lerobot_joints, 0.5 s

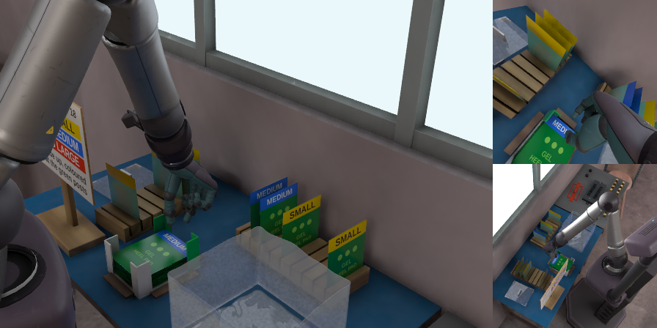R joints 13 32 42 123 -63 24 59, 400 167 84, -30 -9 -95, 89 32 -31, 15, tips 15 26 124, 15 68 126, 6 43 74, -10 40 66, -22 39 59. Torso joints 683. Base. Camera 51 -711 707, 43 77 -48, 87 -49 1
{"j1.pos": 12.7, "j2.pos": 32.4, "j3.pos": 42.4, "j4.pos": 123.3, "j5.pos": -63.0, "j6.pos": 23.6, "j7.pos": 59.2, "grip.pos": 15, "thumb_x.pos": 15.0, "thumb_y.pos": 26.0, "thumb_z.pos": 124.0, "index_x.pos": 15.3, "index_y.pos": 68.0, "index_z.pos": 125.6, "middle_x.pos": 5.8, "middle_y.pos": 43.3, "middle_z.pos": 73.9, "ring_x.pos": -10.1, "ring_y.pos": 40.2, "ring_z.pos": 66.1, "little_x.pos": -21.7, "little_y.pos": 39.1, "little_z.pos": 59.1, "t1.pos": 683.0, "forward.pos": 0.0, "left.pos": 0.0, "turn_left.pos": 0.0}

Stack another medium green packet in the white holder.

{"j1.pos": 37.2, "j2.pos": 45.0, "j3.pos": 64.0, "j4.pos": 115.6, "j5.pos": -54.8, "j6.pos": 30.6, "j7.pos": 13.3, "grip.pos": 15, "thumb_x.pos": 15.1, "thumb_y.pos": 25.9, "thumb_z.pos": 124.0, "index_x.pos": 15.4, "index_y.pos": 68.0, "index_z.pos": 125.3, "middle_x.pos": 5.7, "middle_y.pos": 43.5, "middle_z.pos": 74.1, "ring_x.pos": -10.1, "ring_y.pos": 40.0, "ring_z.pos": 65.4, "little_x.pos": -21.5, "little_y.pos": 39.0, "little_z.pos": 59.1, "t1.pos": 683.2, "forward.pos": 0.1, "left.pos": 0.0, "turn_left.pos": 0.0}
